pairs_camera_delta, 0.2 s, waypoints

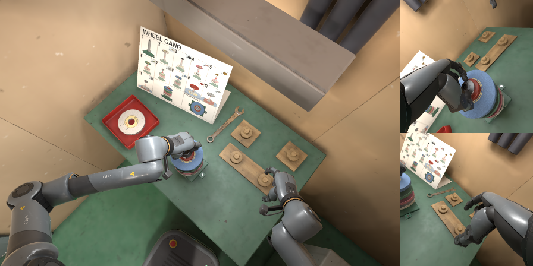R 228 175 833, -21 27 94, 28 -90 33, 48, tips 17 2 124, 27 90 125, 6 44 75, -13 40 67. L -51 71 924, 1 35 94, -83 53 -19, 14, tips 17 -25 107, 26 -68 109, 6 -44 75, -13 -41 66. Base. Camera 1076, -2 -34 -94

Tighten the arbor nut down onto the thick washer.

R: position x=+0 y=+0 z=+0 grip=+1 thumb thumb_x=+0 thumb_y=+0 thumb_z=+0 index index_x=+0 index_y=+0 index_z=+0 middle middle_x=+0 middle_y=+0 middle_z=-1 ring ring_x=+0 ring_y=-1 ring_z=-1 | L: position x=-1 y=+1 z=+0 rotation rx=+0.1 ry=-9.4 rz=-26.4 grip=+1 thumb thumb_x=+0 thumb_y=+0 thumb_z=+0 index index_x=+0 index_y=-1 index_z=+0 middle middle_x=+0 middle_y=+0 middle_z=+0 ring ring_x=+0 ring_y=+1 ring_z=-1 | base forward=+0 left=+0 turn_left=+0.0
